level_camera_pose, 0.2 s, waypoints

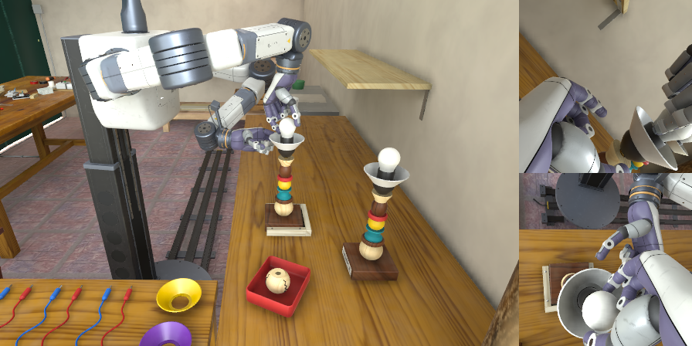R 76 283 849, 39 87 -31, -68 50 54, 32, tips 15 15 124, 15 79 125, 6 44 74, -10 40 66, -22 39 59. L 39 355 902, 60 0 -80, -80 0 -60, 40, tips 15 -9 124, 15 -85 126, 7 -43 74, -10 -40 66, -21 -39 59. Base. Camera 588, 0 45 89, 100 -1 0
R519571462539587469432550554032t500500500i500500500m500500500r500500500l500500500 L510589476560500420420500440040t500500500i500500500m500500500r500500500l500500500 B500500500

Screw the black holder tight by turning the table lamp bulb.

R519571462549587493414550512031 L510589476560501420420500440040r500499499l500500499 B500501500
